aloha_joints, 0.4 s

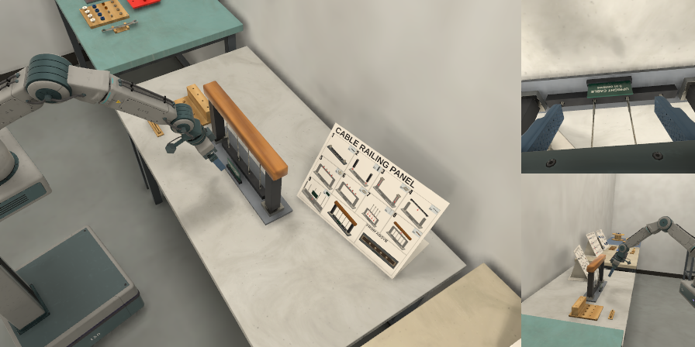R joints 47 53 18 81 -11 27 -19, 629 -372 159, 36 -8 -93, 19 98 0, 106. Torso joints 604. Base. Camera 108 -1179 1220, 43 47 -77, 74 -67 0
[0.827, 0.932, 0.318, 1.421, -0.186, 0.474, -0.331, 0.96, 0.604, 0.000, 0.000, 0.000]

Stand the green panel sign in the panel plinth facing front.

done
